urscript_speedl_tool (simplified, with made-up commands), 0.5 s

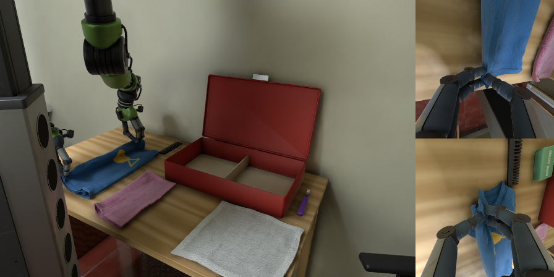R -285 472 1099, 30 94 -18, 81 -35 -47, 0, tips 0 -6 141, 12 7 144, -12 8 144. L -451 474 820, 30 94 -18, 81 -35 -47, 0, tips 0 5 142, 12 -6 145, -12 -6 144. Base. Camera 527, 1 39 92, 100 -2 0

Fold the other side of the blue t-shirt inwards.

right: speedl(in_tool([0.002, -0.050, 0.021, -0.12, 0.01, 0.00]), a=5)
right: rq_move(255)
right: set_thumb([0.000, 0.000, 0.000])
right: set_index([0.000, 0.000, 0.000])
right: set_middle([0.000, 0.000, 0.000])
left: speedl(in_tool([-0.001, -0.050, 0.018, -0.12, -0.01, -0.01]), a=5)
left: rq_move(255)
left: set_thumb([0.000, 0.000, 0.000])
left: set_index([0.000, 0.000, 0.000])
left: set_middle([0.000, 0.000, 0.000])
set_base([0.000, 0.000, 0.000])
